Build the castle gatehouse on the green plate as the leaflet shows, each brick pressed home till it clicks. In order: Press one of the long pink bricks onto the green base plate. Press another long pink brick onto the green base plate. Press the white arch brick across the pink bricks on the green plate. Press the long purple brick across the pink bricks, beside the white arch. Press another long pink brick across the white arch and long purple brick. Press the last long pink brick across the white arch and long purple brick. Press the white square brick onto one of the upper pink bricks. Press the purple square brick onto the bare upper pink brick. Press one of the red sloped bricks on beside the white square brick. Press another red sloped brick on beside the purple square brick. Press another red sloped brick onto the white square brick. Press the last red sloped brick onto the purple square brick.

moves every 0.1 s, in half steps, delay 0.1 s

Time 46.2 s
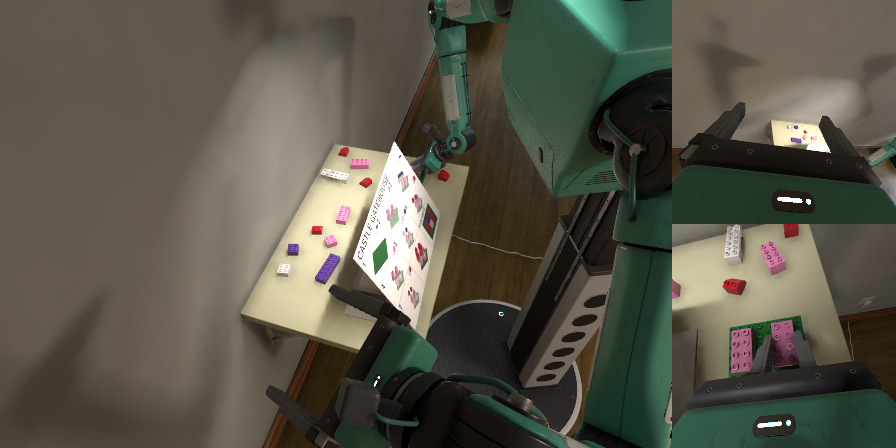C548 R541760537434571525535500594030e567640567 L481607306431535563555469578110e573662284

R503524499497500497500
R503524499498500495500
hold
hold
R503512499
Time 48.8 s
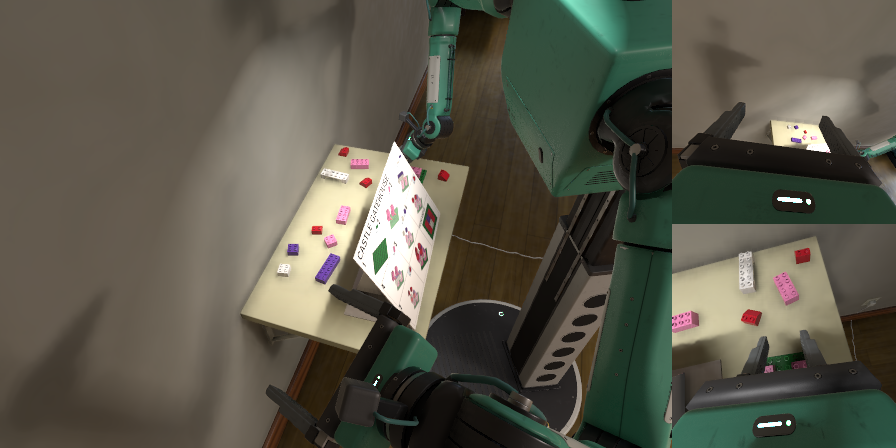C548 R522750538440577522536501593046e564627572 L481607306431535563555469578110e573663284

R403494504495502487500
R403498503495502487500
R403500503495502487500
R402502500497502488500
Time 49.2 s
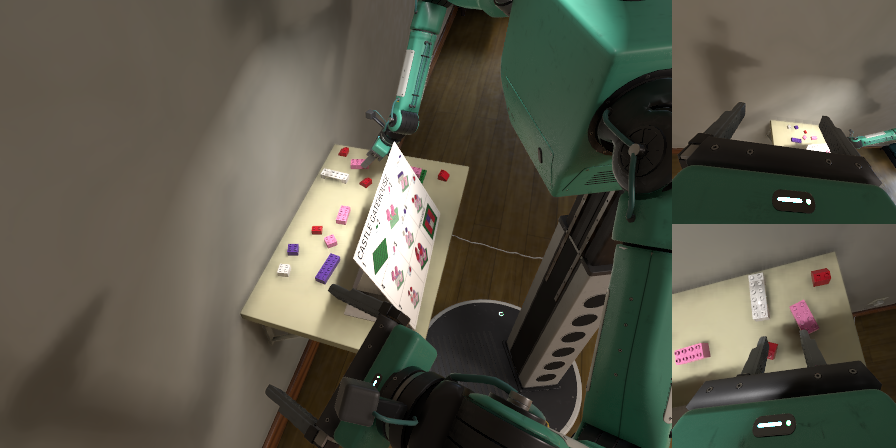C548 R501749539449584519538502593046e557625571 L481607306431535563555469578110e573663284

R410506497497502488500
R427508493498502490500
R446510494499500493500
R466512494500500496500
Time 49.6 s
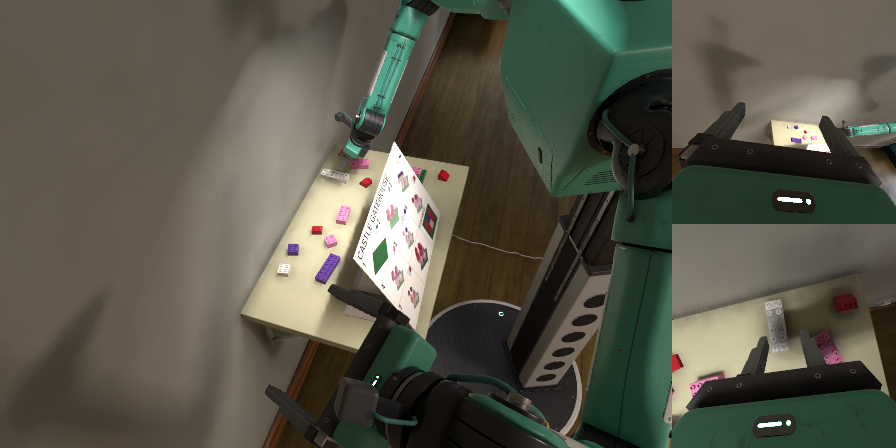C548 R482750539456588518539501592046e547626566 L481607306431535563555469578110e574663284

R482510497e472504484
Re482502490
R500500500
hold
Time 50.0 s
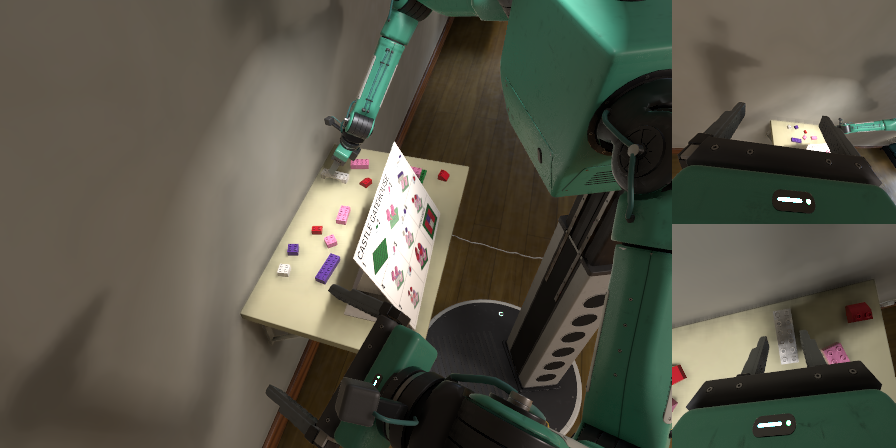C548 R477752538458589518539500592046e542627563 L481607306431535563555469578110e574663284

hold
R499512502501500498500
R496526505
R496538505
R498538504
